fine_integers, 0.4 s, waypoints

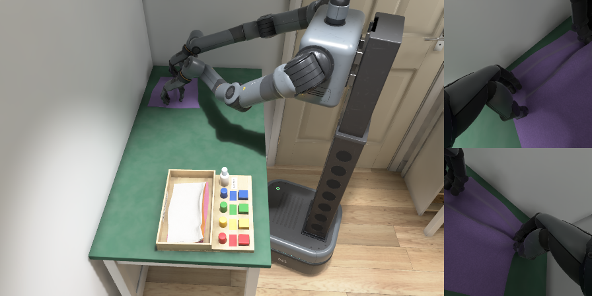R 764 -166 29, -1 0 -100, 93 37 -1, 0, tips 17 46 121, 25 58 124, 6 57 124, -13 53 121. L 691 10 24, 0 1 -100, -93 -38 0, 42, tips 17 -17 124, 26 -76 125, 6 -76 125, -15 -77 121. Base. Camera -38 1127 1051, 27 -64 -72, -92 -40 0
76365,-16580,2860,-17543,-25995,44,0,1702,4610,12058,2452,5828,12435,560,5698,12425,-1308,5285,12116,69150,964,2407,-26007,17492,101,4238,1670,-1737,12362,2619,-7601,12468,560,-7649,12503,-1523,-7660,12138,0,0,0

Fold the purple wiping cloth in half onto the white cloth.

76378,-16580,2849,-17459,-26077,-14,0,2111,6935,10808,2307,4021,11665,560,4706,11928,-1325,5367,12119,69143,917,1811,-26003,17495,100,4281,1678,-1686,12363,2594,-7536,12464,560,-7664,12499,-1507,-7686,12139,0,0,4
